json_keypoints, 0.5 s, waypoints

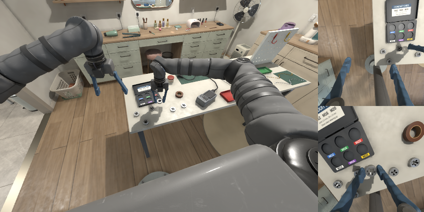R 556 -164 63, -1 0 -100, -21 -98 1, 37. L 537 95 228, 0 0 -100, -21 -98 0, 124. Camera 93 -22 601, 60 -18 -78, -28 -96 0
{"right": {"points": [557.7, -163.2, 183.1, 562.5, -135.8, 63.0, 550.5, -191.3, 63.3]}, "left": {"points": [536.6, 94.7, 348.1, 521.7, 24.4, 228.0, 551.8, 165.2, 228.1]}}

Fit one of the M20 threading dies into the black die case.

{"right": {"points": [627.9, -159.7, 162.9, 633.3, -136.6, 42.8, 623.2, -183.5, 42.9]}, "left": {"points": [536.6, 94.9, 348.1, 521.7, 24.4, 228.1, 551.8, 165.2, 228.1]}}
